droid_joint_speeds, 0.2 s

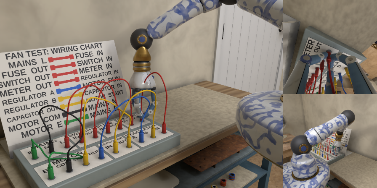R joints 14 67 55 91 -50 57 -125, 499 211 78, -16 11 -98, -99 0 16, 6, tips 0 -15 146, 6 6 143, -8 6 143. Torso joints 590. Base. Camera -167 764 461, 73 -60 -34, -64 -77 0

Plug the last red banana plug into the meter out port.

[-0.03, 0.06, -0.05, -0.02, -0.03, -0.05, 0.01, 0.88, 0.000, 0.000, 0.000, 0.000, 0.000, 0.000, 0.000, 0.000, 0.000, 0.000, 0.000, 0.000, 0.00]
